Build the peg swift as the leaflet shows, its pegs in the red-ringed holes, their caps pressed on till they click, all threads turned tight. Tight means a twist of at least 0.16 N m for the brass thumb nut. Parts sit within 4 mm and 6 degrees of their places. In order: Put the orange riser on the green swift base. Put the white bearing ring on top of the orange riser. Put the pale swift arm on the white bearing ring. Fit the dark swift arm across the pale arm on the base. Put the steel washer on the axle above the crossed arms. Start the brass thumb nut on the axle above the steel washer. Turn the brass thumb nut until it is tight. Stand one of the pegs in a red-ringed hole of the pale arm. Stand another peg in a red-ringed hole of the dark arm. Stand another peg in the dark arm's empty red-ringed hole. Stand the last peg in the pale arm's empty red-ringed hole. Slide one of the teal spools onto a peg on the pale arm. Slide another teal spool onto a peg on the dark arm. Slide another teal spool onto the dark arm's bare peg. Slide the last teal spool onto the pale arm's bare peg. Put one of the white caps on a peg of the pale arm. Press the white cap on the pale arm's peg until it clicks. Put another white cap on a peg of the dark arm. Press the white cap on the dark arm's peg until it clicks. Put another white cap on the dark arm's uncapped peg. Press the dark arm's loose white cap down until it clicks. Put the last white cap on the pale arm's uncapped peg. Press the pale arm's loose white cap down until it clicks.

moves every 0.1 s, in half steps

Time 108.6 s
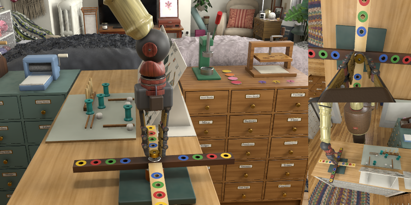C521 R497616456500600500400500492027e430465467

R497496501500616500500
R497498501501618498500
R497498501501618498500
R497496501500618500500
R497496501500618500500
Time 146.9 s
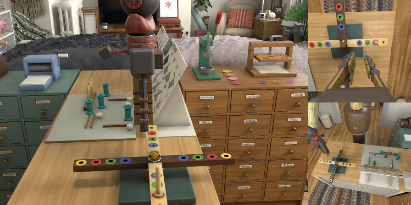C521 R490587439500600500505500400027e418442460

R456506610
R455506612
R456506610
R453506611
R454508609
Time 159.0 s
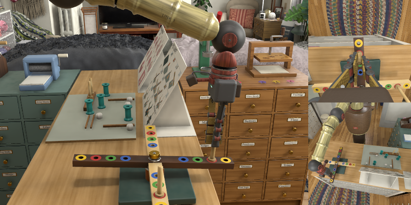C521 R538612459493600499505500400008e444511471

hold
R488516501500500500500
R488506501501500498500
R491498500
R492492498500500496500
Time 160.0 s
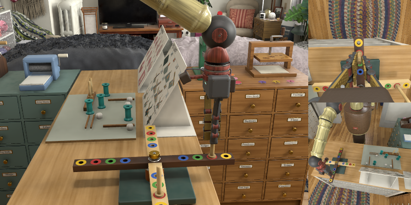C521 R537609458499600500505500400016e442493470

hold
hold
R496496500
hold
hold
R496470500
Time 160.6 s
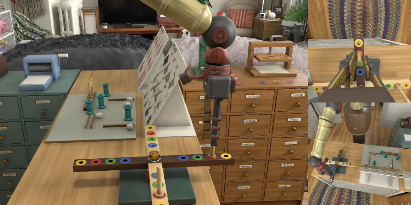C521 R537610458499600500505500400024e442493470

R495442502
R495412506
R486410515
R469422538
R450446564499500502503
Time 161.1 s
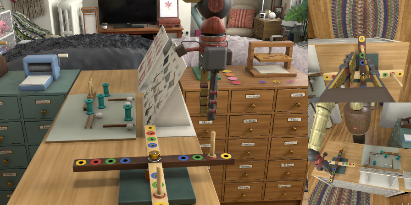C521 R534592461500600500506500400024e439475472

R436468586
R432484595
R428496598
R428502598
R429504596502500501500
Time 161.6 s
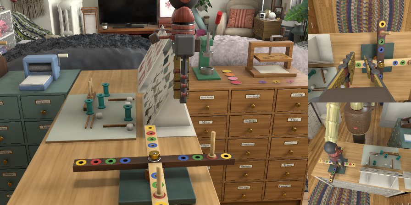C521 R516589487500600499505499400027e431457485

R430506594
R430506594
R429506596
R429506596
R428506594
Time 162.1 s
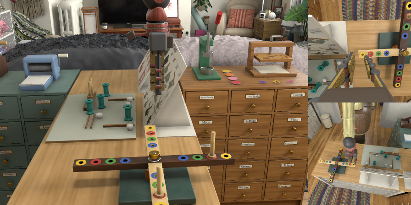C521 R499592512500600499505499400027e424449498

R430506594
R430506594
R430506594
R430506594
R430506594
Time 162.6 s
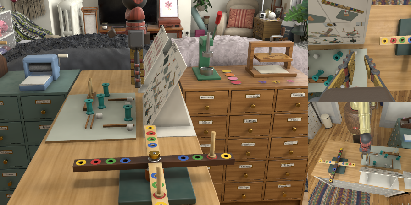C521 R483594534500600499505499400027e417444513

R430506594
R428506594
R428506594
R430506594
R430504594
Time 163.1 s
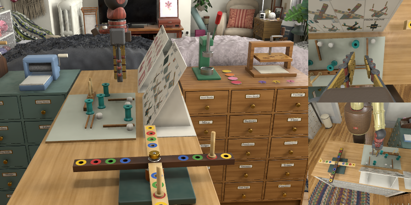C521 R464596562500600499505499400027e408443527

R430504594
R430506594
R430506594
R430506594503500499500
R430504594
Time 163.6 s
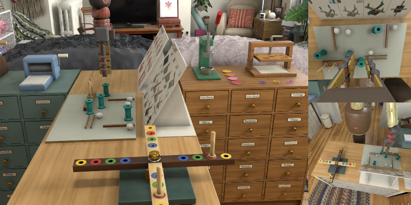C521 R447599586500600499505499400027e399445542

R428506594
R430506594
R430508594
R432512594
R434520586
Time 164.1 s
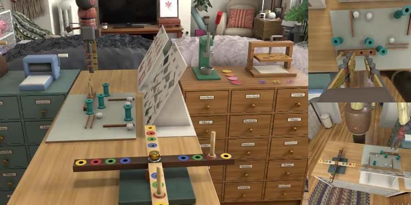C521 R431602608500600499505499400027e389450556

R452530563
R470534537
R487526512
hold
hold
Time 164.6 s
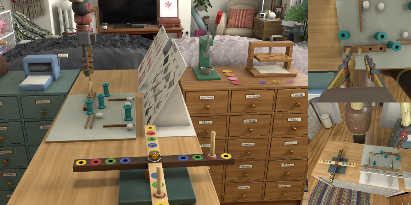C521 R424608618500600500505500400027e386456563

hold
hold
hold
hold
R499496497
hold
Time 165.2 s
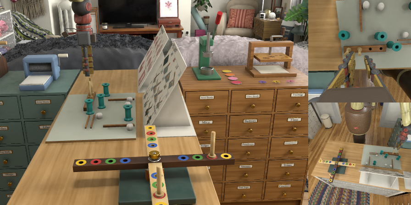C521 R424608618500600500505500400027e386456563

Re509502509
R497496496
R497496496
hold
R497506496
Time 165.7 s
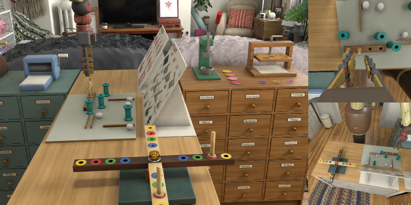C521 R424608618500600500505500400027e386456563

R499526497
R499546497
R499556497
R499552497500500500473
R499540497
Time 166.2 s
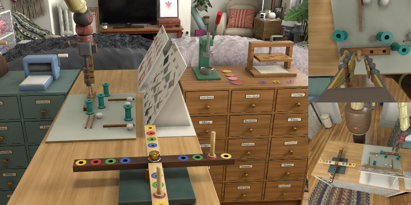C521 R425621618500600499505499400027e388465566

R498522499
hold
hold
hold
hold
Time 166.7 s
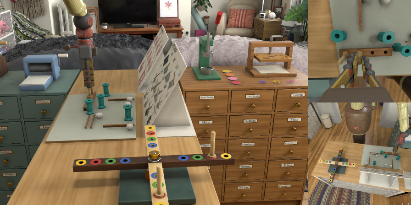C521 R424623618500600500505500400009e389467567

hold
hold
R499478497
R497458496
R499436493
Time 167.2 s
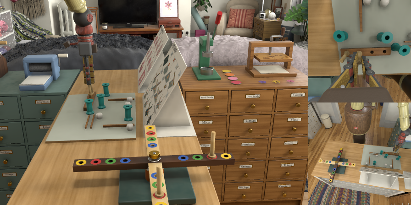C521 R425618618500600500505500400009e388464566

R498428481
R506428456
R512438428
R518456402
R520468389
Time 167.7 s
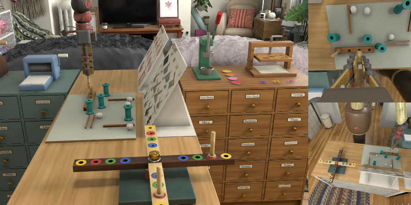C521 R428604602500600500505500400009e388449556

R521482383
R521488383
R521490383
R521490383
R521492383
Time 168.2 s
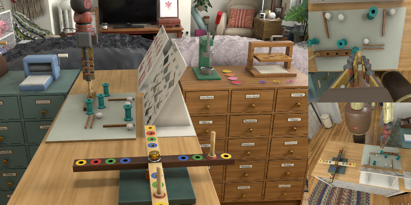C521 R433601573500600501505501400009e394440540

R522494381
R524492382
R522492381
R521492383
R521490383
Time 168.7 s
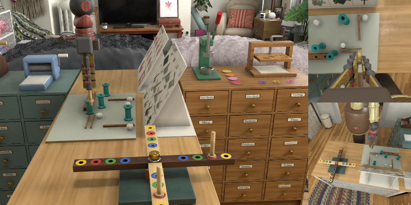C521 R439600543500600501505501400009e400435523

R521490383
R521492383
R522494381
R524492382
R524492382
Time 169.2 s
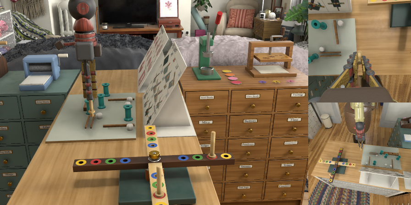C521 R445599514500600501505501400009e404433505

R524492382
R522492381
R524490382
R524490382
R524490382
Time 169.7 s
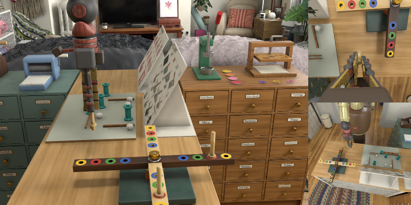C521 R451597485500600501505501400008e407432486

R524492382
R524494382
R522502386
R521508392
R516522420
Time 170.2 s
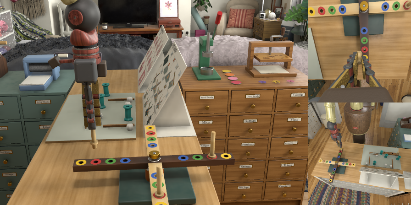C521 R456598457500600501505501400008e409434468

R511530452
R503524481
hold
hold
hold
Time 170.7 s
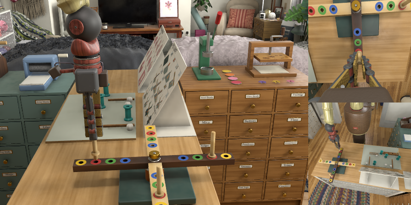C521 R457602453500600500505500400008e411439464

hold
hold
hold
R500498500
hold
R499496502
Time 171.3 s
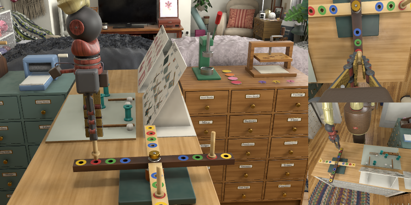C521 R457602453500600500505500400008e411439464

hold
hold
hold
R496504503
R493510505
R493514505
